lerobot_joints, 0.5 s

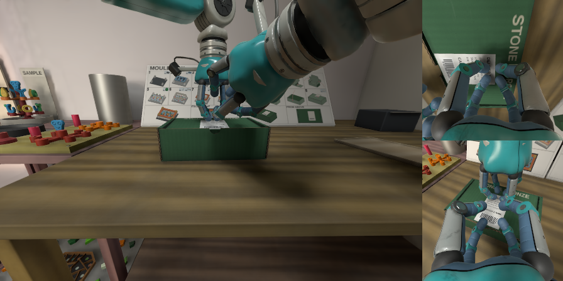R joints 118 41 -108 138 21 -74 -100, 438 -26 120, 83 40 -38, 6 -75 -66, 29, tips 0 -21 123, 22 0 123, 0 21 123, -21 0 123. L joints 105 18 -82 57 105 -89 -73, 526 -5 80, 1 0 -100, 68 74 1, 14, tips 0 15 122, 15 0 122, 0 -13 122, -15 0 122. Torso joints 389. Base. Head 0 17. Camera 170 0 126, 96 0 -30, 0 -100 0
{"right_j1.pos": 117.6, "right_j2.pos": 41.4, "right_j3.pos": -107.7, "right_j4.pos": 138.3, "right_j5.pos": 20.6, "right_j6.pos": -74.5, "right_j7.pos": -100.4, "right_grip.pos": 23, "right_thumb_x.pos": 0.0, "right_thumb_y.pos": -21.3, "right_thumb_z.pos": 122.9, "right_index_x.pos": 21.8, "right_index_y.pos": 0.0, "right_index_z.pos": 123.0, "right_middle_x.pos": 0.0, "right_middle_y.pos": 21.4, "right_middle_z.pos": 122.9, "right_ring_x.pos": -21.5, "right_ring_y.pos": 0.0, "right_ring_z.pos": 122.9, "left_j1.pos": 105.4, "left_j2.pos": 18.4, "left_j3.pos": -82.4, "left_j4.pos": 57.3, "left_j5.pos": 105.3, "left_j6.pos": -88.5, "left_j7.pos": -73.2, "left_grip.pos": 11, "left_thumb_x.pos": 0.0, "left_thumb_y.pos": 15.0, "left_thumb_z.pos": 122.0, "left_index_x.pos": 15.1, "left_index_y.pos": 0.0, "left_index_z.pos": 122.1, "left_middle_x.pos": 0.0, "left_middle_y.pos": -12.6, "left_middle_z.pos": 121.9, "left_ring_x.pos": -15.3, "left_ring_y.pos": 0.0, "left_ring_z.pos": 122.1, "t1.pos": 388.7, "forward.pos": 0.0, "left.pos": 0.0, "turn_left.pos": 0.0, "pan.pos": -0.1, "tilt.pos": 17.2}

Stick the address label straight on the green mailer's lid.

{"right_j1.pos": 117.5, "right_j2.pos": 41.8, "right_j3.pos": -107.8, "right_j4.pos": 138.0, "right_j5.pos": 20.6, "right_j6.pos": -73.6, "right_j7.pos": -100.7, "right_grip.pos": 24, "right_thumb_x.pos": 0.0, "right_thumb_y.pos": -22.4, "right_thumb_z.pos": 122.9, "right_index_x.pos": 22.8, "right_index_y.pos": 0.0, "right_index_z.pos": 123.0, "right_middle_x.pos": 0.0, "right_middle_y.pos": 21.6, "right_middle_z.pos": 122.7, "right_ring_x.pos": -22.1, "right_ring_y.pos": 0.0, "right_ring_z.pos": 122.7, "left_j1.pos": 104.9, "left_j2.pos": 18.3, "left_j3.pos": -82.7, "left_j4.pos": 57.0, "left_j5.pos": 105.1, "left_j6.pos": -88.3, "left_j7.pos": -73.4, "left_grip.pos": 19, "left_thumb_x.pos": 0.0, "left_thumb_y.pos": 19.9, "left_thumb_z.pos": 124.2, "left_index_x.pos": 20.1, "left_index_y.pos": 0.0, "left_index_z.pos": 124.4, "left_middle_x.pos": 0.0, "left_middle_y.pos": -18.6, "left_middle_z.pos": 123.3, "left_ring_x.pos": -20.2, "left_ring_y.pos": 0.0, "left_ring_z.pos": 124.4, "t1.pos": 388.5, "forward.pos": 0.0, "left.pos": 0.0, "turn_left.pos": 0.0, "pan.pos": -0.1, "tilt.pos": 17.2}
